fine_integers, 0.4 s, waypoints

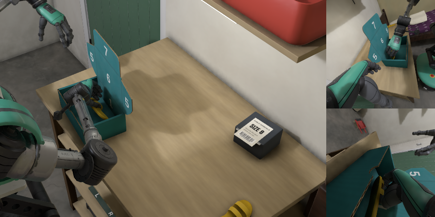R 417 233 845, 58 1 -82, 0 100 1, 16, tips 16 32 123, 21 64 125, 4 61 124, -12 59 122, -28 61 109. L 369 474 988, -13 -11 -99, -61 79 -1, 93, tips 15 7 124, 21 -101 125, 4 -101 126, -13 -101 122, -28 -101 104. Base. Camera -7 -961 1978, 37 63 -68, 86 -51 0
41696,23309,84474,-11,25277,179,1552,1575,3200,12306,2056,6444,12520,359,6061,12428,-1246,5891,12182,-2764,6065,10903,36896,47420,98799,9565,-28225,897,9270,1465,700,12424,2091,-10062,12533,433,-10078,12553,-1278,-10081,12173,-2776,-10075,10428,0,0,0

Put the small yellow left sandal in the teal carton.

42309,23317,83751,-22,22963,143,70,1654,4008,12100,2048,5708,12337,369,6097,12422,-1247,5884,12184,-2778,6116,10905,36907,47420,98789,9567,-28226,892,9240,1470,691,12427,2086,-10066,12530,438,-10096,12552,-1274,-10099,12170,-2727,-10113,10393,-6,2,-1
